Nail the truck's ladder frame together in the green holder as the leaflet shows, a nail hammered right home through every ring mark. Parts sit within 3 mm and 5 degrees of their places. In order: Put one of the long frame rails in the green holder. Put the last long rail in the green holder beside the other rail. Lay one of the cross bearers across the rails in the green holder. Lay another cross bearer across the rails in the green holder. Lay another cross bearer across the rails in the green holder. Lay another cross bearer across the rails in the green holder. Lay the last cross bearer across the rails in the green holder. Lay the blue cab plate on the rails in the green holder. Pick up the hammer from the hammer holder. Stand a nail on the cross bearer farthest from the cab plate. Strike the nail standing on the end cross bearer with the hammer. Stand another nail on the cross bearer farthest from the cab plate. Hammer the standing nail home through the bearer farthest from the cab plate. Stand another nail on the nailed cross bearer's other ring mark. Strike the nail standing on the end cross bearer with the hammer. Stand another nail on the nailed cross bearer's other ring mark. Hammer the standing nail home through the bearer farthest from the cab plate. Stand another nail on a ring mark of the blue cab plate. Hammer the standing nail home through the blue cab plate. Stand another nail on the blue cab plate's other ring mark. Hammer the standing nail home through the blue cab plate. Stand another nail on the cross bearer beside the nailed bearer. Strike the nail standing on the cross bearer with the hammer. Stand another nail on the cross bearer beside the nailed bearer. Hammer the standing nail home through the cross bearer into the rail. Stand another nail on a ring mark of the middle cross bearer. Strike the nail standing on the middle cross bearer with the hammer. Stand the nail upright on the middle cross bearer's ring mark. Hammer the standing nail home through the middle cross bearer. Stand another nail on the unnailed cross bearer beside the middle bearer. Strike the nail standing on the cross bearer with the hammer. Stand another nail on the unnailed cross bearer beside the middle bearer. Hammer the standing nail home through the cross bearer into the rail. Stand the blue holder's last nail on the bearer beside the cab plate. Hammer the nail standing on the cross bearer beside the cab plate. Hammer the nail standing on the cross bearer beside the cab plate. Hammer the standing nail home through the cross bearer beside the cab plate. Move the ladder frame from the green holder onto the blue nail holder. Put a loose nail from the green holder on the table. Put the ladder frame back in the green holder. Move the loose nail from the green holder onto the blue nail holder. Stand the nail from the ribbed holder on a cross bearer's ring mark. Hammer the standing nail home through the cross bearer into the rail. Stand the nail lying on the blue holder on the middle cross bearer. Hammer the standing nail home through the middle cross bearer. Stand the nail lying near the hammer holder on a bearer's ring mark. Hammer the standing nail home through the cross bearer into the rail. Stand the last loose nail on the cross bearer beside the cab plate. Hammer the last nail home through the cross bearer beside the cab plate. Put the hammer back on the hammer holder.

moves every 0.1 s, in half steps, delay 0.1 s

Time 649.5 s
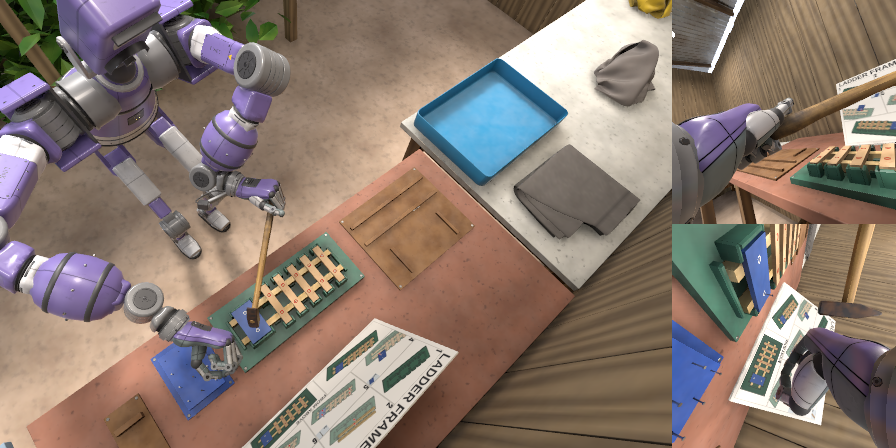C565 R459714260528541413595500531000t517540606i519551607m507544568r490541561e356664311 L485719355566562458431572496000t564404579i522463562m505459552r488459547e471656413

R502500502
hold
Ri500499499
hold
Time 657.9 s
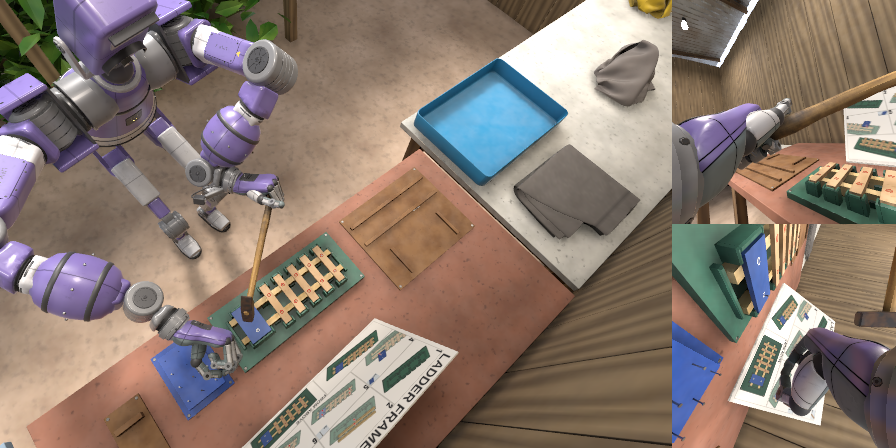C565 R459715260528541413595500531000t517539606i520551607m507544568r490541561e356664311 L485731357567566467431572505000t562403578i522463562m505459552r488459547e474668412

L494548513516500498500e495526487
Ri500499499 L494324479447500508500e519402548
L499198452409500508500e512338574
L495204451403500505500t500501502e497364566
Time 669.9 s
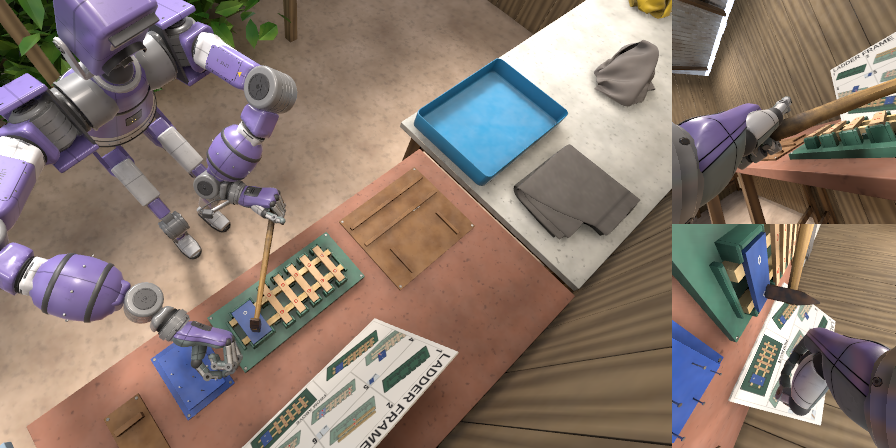C565 R460714260528541413595500531000t518539606i519551608m507544568r490541561e356665311 L484714353566558452430570488000t564403578i522464561m505459552r488459548e475661416

L496382485462500502500t498500501e497442528
Rt500501499 L501644526551500496500t501501501e500560466
L507810549608500492500e494644427
L504812551610500490500t502502502e474662425
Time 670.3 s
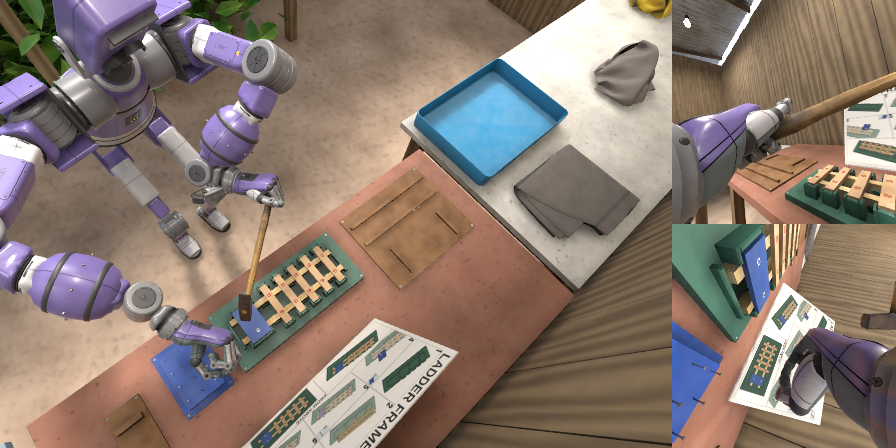C565 R459714260528541413595500531000t517539606i519551608m507544568r490541561e356665311 L485728356567564464431573501000t564403578i522463561m505459552r488459547e474667412

L498604522538500498500e489554475
Re500500500 L493370489461500506500e518424536
L499324476453500505500e519396546
L500402486478500502500t500503504
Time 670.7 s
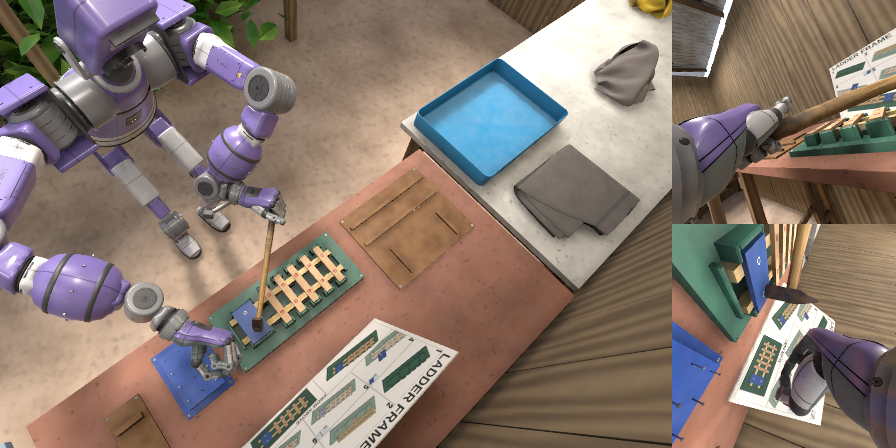C565 R459714260528541413595500531000t517539606i519551608m507544568r490541561e356665311 L484723355567561458431572495000t563402578i522463561m505459552r488459548e475665414

L500480498498500500500
Lt501501501
R498500502
R479504510500504500500t500500499i500501499m500500502r500500501 L498496502
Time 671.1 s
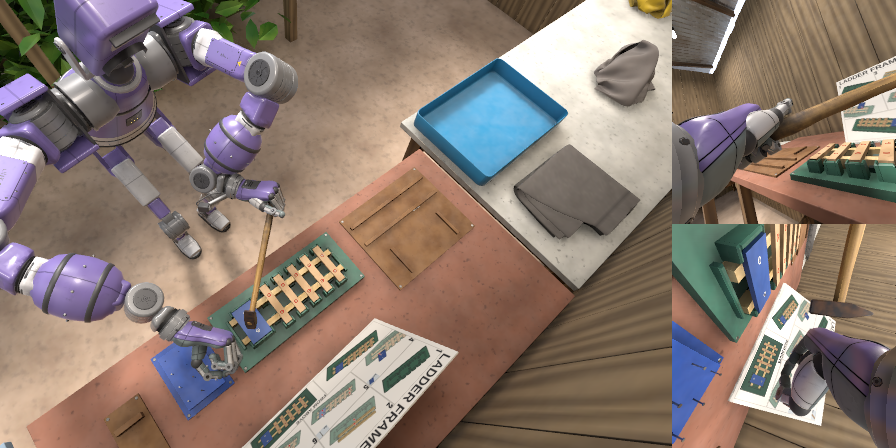C565 R459714260528541413595500531000t517539606i519551608m507544568r490541561e356665310 L484721355567562459431572496000t564403579i522463562m505459552r488459547e475663415

R454510517500508500500t500497500i499506500r500499503e452522495 L498496502496500502500
R429516524500512500500t500494501i499510500r500499505e422540495 Lt500501501
R412520531500514500500t500494501i499509501m500500502e411544500
R402524535500516500500m500500502
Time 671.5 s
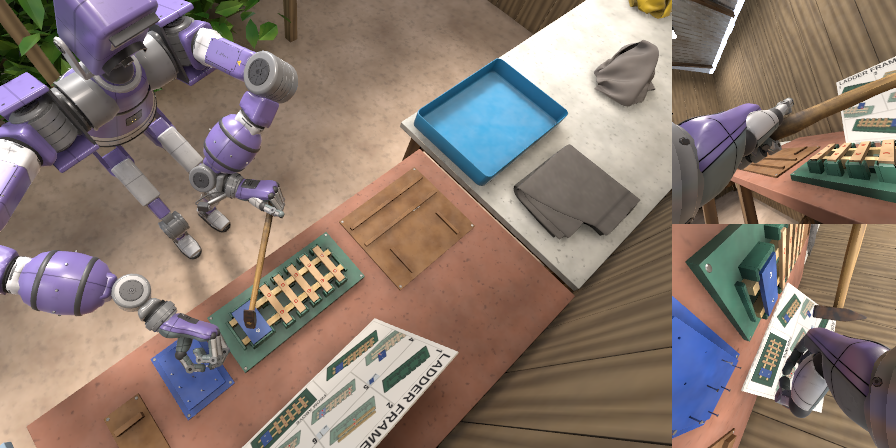C565 R445718265521541411597500523002t517534606i518560608m507544570r490540565e341672310 L484721355567562459431572496000t564403579i522463562m505459552r488459547e475663415

R404522534498516500500
R421542522500514500500m499500504
R441562504500512500500 L500500500
R469564491
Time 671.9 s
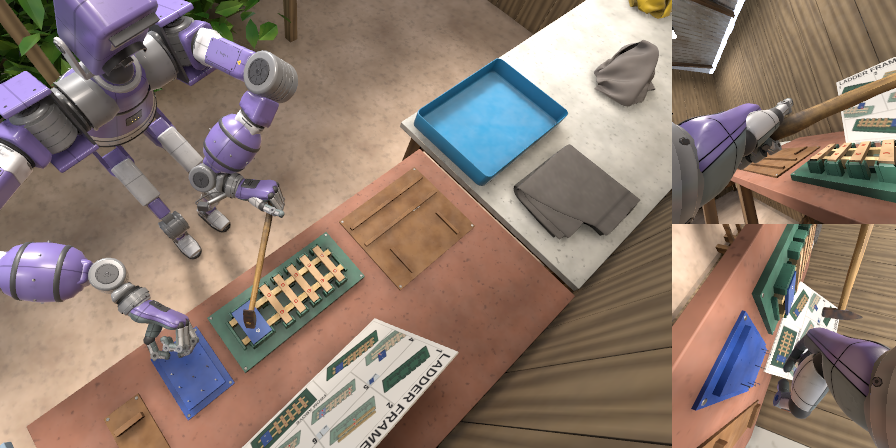C565 R427726270512541410599500513005t517532607i518562608m506543574r490540566e328678312 L484720355567562459431572496000t564403579i522463562m505459552r488459547e475663415

R489552487 L500500500494500501500
R499530490 L500498500
hold
hold
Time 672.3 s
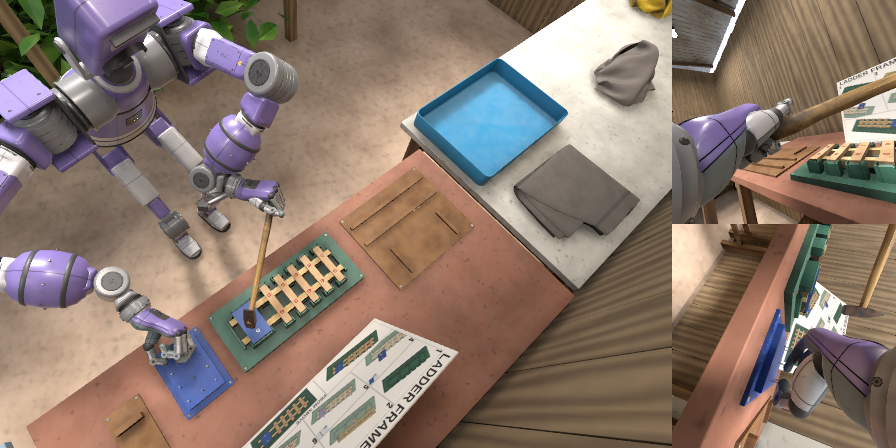C565 R426734267512541409599500513005t517532607i518562608m506543574r490540566e328681312 L484721355567561458431572495000t564403579i522463562m505459552r488459547e475663415

hold
R501504488e510492497
R503510476e517496496
R505512474
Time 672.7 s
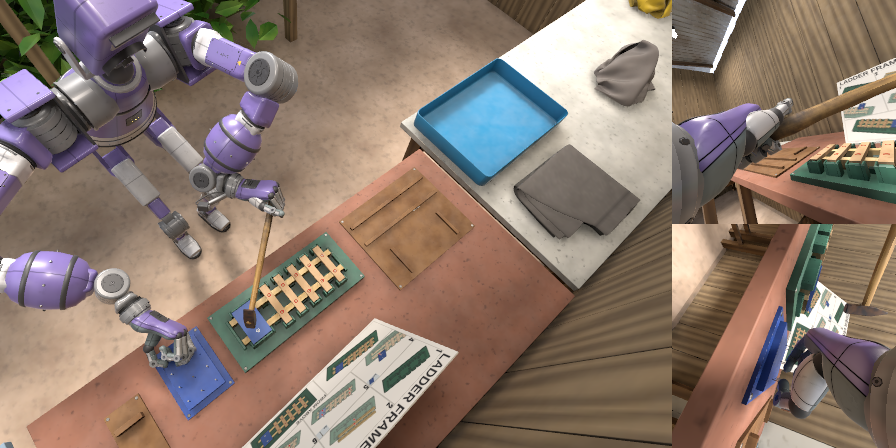C565 R426734265512540409599500513005t517532607i518562608m506543574r490540566e330680312 L484720355567561458431572495000t564403579i522463562m505459552r488459547e475663415

R502512478
R502506486
hold
hold
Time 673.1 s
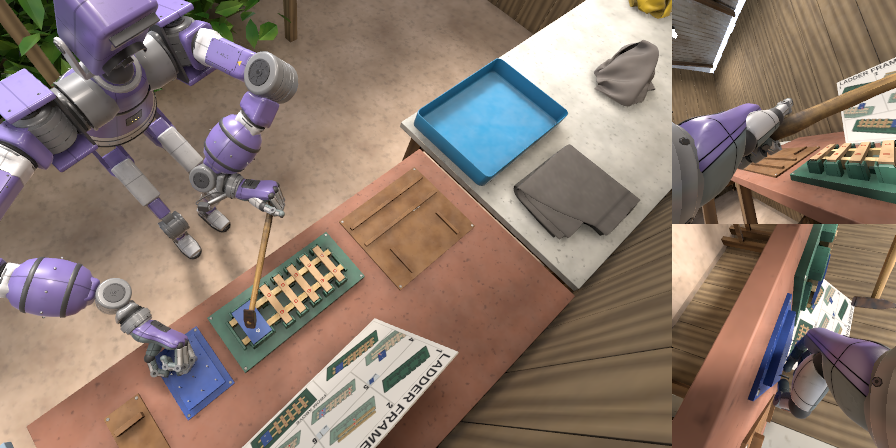C565 R427736262512541409599500513005t517532607i518562608m506543574r490540566e331681311 L484720355567561458431572495000t564403579i522463562m505459552r488459547e475663415

Rt500503500i500497500
Rt500505500i500494500
hold
Ri501494499
Ri501494499
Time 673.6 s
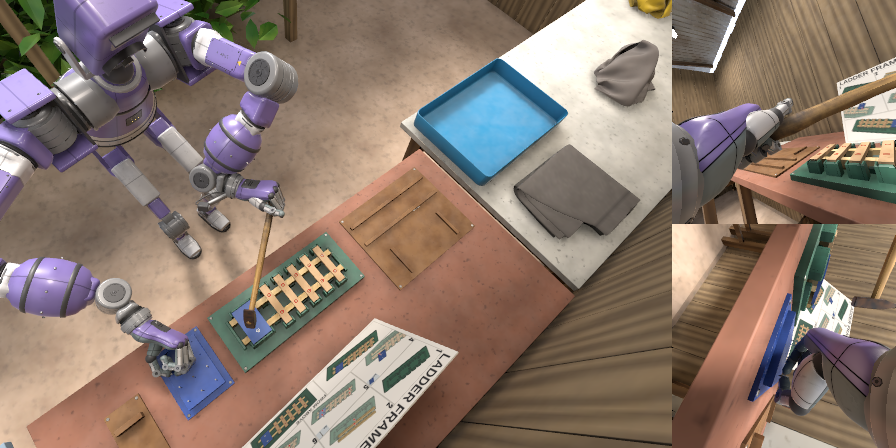C565 R427736262512541409599500513000t517537607i518556608m506543574r490540566e331681311 L484720355567561458431572495000t564403579i522463562m505459552r488459547e475663415

Rt500501500i501495499
Rt500502500
Rt500504500i500498500
Rt500504500
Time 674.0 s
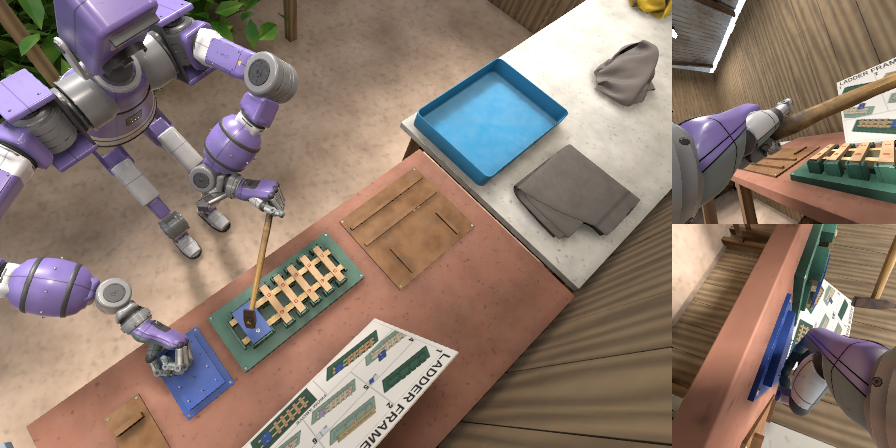C565 R427736262512541409599500513000t517539607i519552608m506543574r490540566e331681311 L484720355567561458431572495000t564403579i522463562m505459552r488459547e475663415

Rt500500499
Rt501502498i501497498m500500499r500500499
Rt501503497i501496497m500500497r500500497
hold
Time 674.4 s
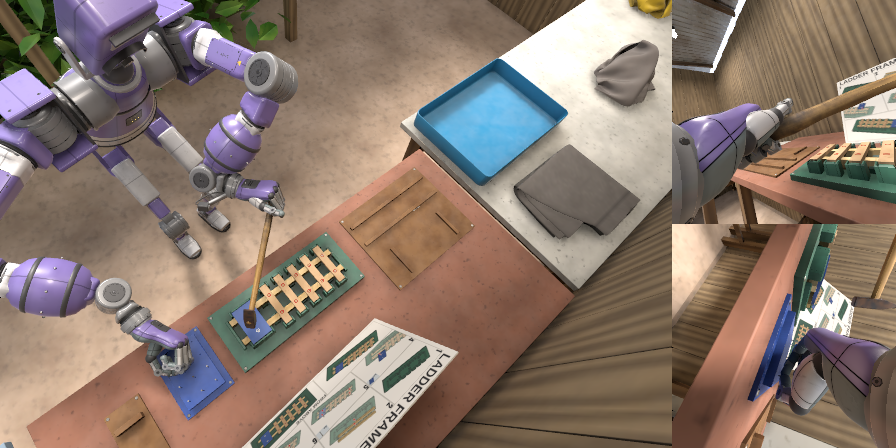C565 R427736262512541409599500513000t518540606i520551608m506543573r490541565e331681311 L484720355567561458431572495000t564403579i522463562m505459552r488459547e475663415

Ri500496498m500500497r500500497
Rt500502500i500497499m500500497r500500497
Ri500498499m500500497
R500494500m500500497r500501498
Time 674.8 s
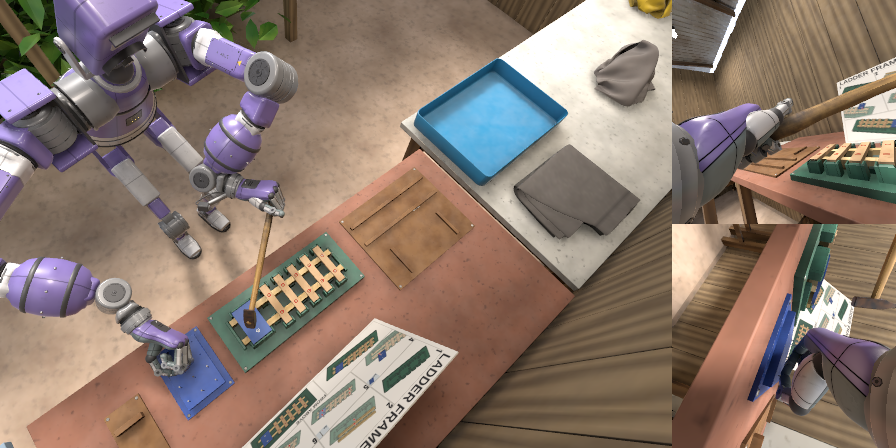C565 R427736262512541409599500513000t517540606i519551608m506544569r490541561e331681311 L484720355567561458431572495000t564403579i522463562m505459552r488459547e475663415

R500490498t500502499
R500488500
R500488500
R500488500
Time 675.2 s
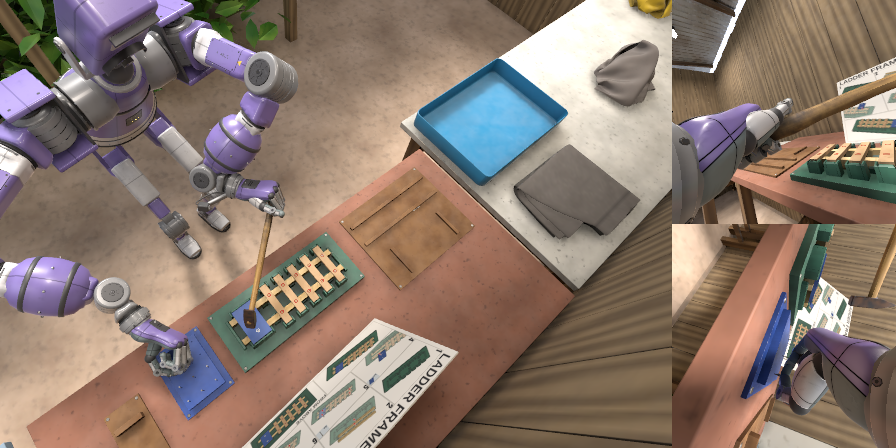C565 R427734262512541409599500513000t517540606i519551608m506543567r490542560e331680311 L484720355567561458431572495000t564403579i522463562m505459552r488459547e475663415

R500488500
hold
hold
hold
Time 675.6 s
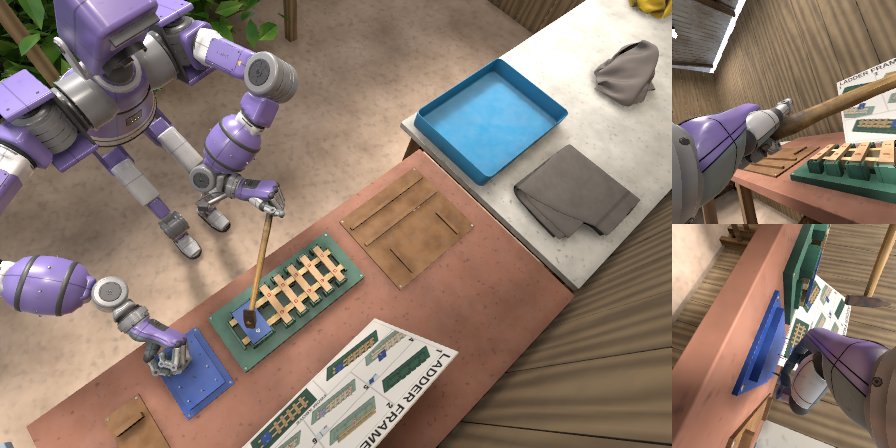C565 R427732262512541409599500513000t517540606i519551608m506543567r490542560e330680312 L484720355567561458431572495000t564403579i522463562m505459552r488459547e475663415

R500480500 L500498504498504516500e519496528
R502458500 L501496506502506532500e536494556
R516446504500498502500 L505494511507510545500
R534448506500494502500 L505494511508512553500
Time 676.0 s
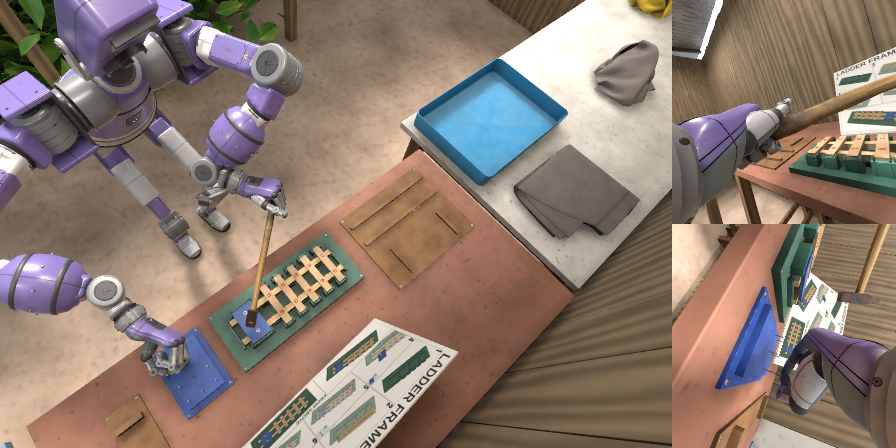C565 R428725262512541409599500513000t517540606i519551608m506543567r490542560e329678312 L484721356552575459418557501000t564403579i522463562m505459552r488459547e481662424

R559454509500488500500 L505492511510512557500
R577466510500484500500 L505494511510514557500
R585472511500482500500i501497498m500500501r500500501 L505496509510514557500e521490581
R581474511500482500500 L505498509510514557500e516498570
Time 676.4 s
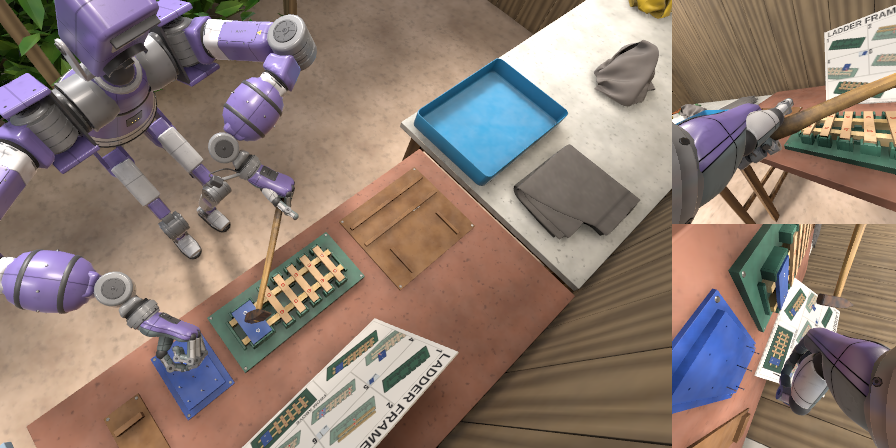C565 R444717264521541411597501524000t517540606i519551608m506543568r490542560e340672310 L484721359512593465403518513000t564403579i522463562m505459552r488459547e487659442

R561480509500486498500 L505496509508514557500
R542488507500492498500 L507498511508514557500
R522494504500496500500 L507498509510512557500
R508496501500498500500 L505502507510512557500
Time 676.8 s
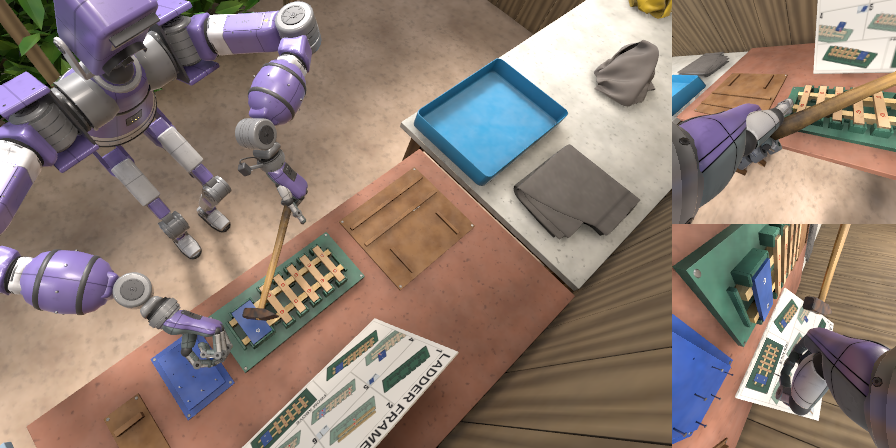C565 R454714266528541413595500530000t517540606i520551608m506543568r490542561e347670310 L483721361470592475406475522000t564403579i522462562m505459552r488459547e489661452

L505502507508512555500
L505502509506512551500
L503502506504510541500
L502502502503508528500
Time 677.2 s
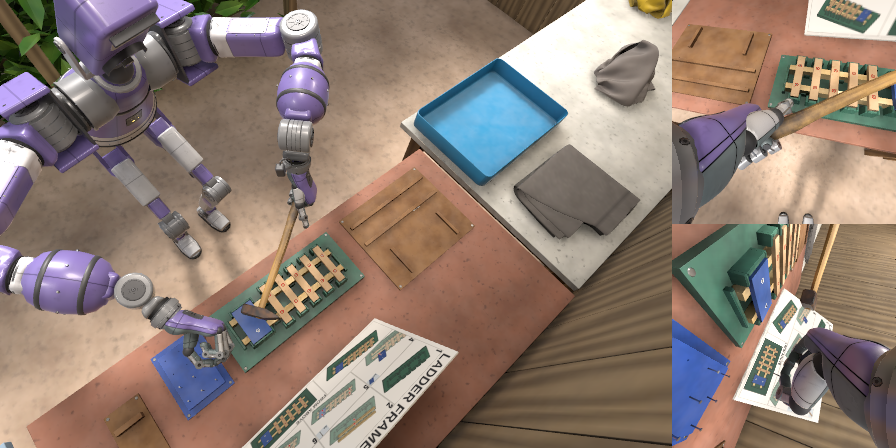C565 R454714266528541413595500531000t517540606i520551608m506543568r490542561e348670310 L483721363437576486423441526000t564403579i522462563m505459552r488459547e490668452

L500500502500504514500
hold
hold
hold
hold
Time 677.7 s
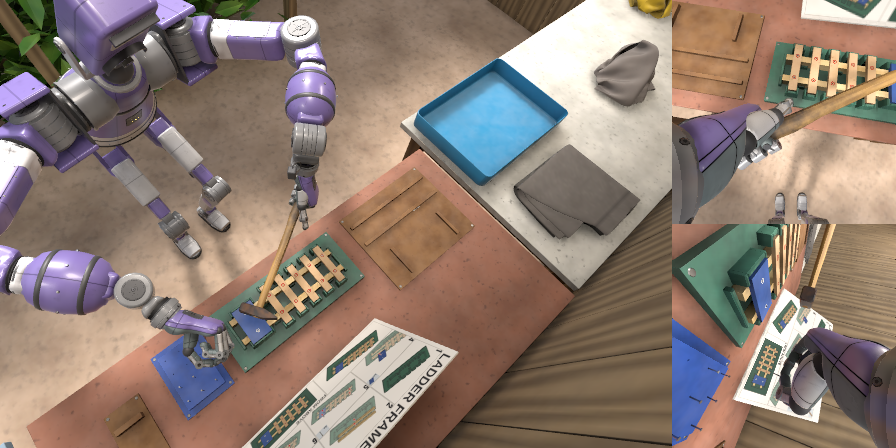C565 R454714266528541413595500531000t517540606i520551608m506543568r490542561e348670310 L482721363432572489428436526000t564403579i522462563m505459552r488459547e491669451

hold
hold
L502500498
hold
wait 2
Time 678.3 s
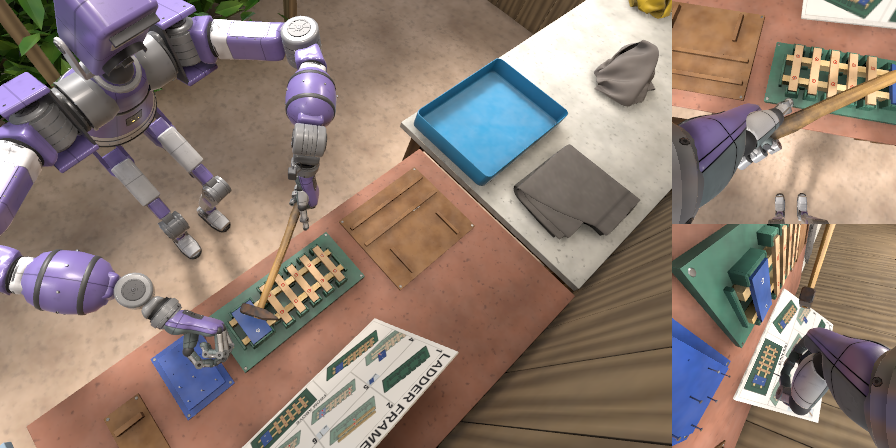C565 R454714266528541413595500531000t517540606i520551608m506543568r490542561e348670310 L483722363432573489427436526000t564403579i522462563m505459552r488459547e491669451

R502504520496492498500 L512508499
R504508541493484493500 L523514496
R504512557489478491500 L518512498
R507512567485474488500 L506502499
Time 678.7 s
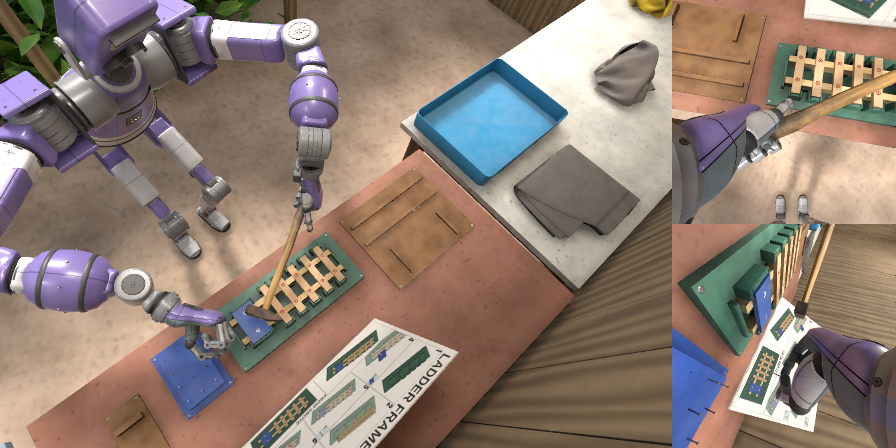C565 R455715273538536415592498540000t517540606i520551608m506543568r490542561e344675309 L486724363432572489428436526000t564403579i522462563m505459552r488459547e491671450

R506514575483470488500
R506514575483470488500
R508514571485472488500
R513516566487474489500i500496497m500500499r500500499
